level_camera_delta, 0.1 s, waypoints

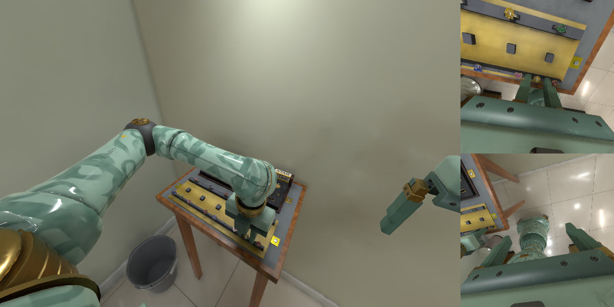R 294 221 104, 0 100 0, 84 0 -54, 110. L 45 420 230, 0 100 0, 84 0 -54, 26. Base. Head 32 34. Camera 436, 0 55 83, 100 0 0

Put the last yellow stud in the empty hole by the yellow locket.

R500500500500500500500 L500503501501501500500 B500500500 E495501
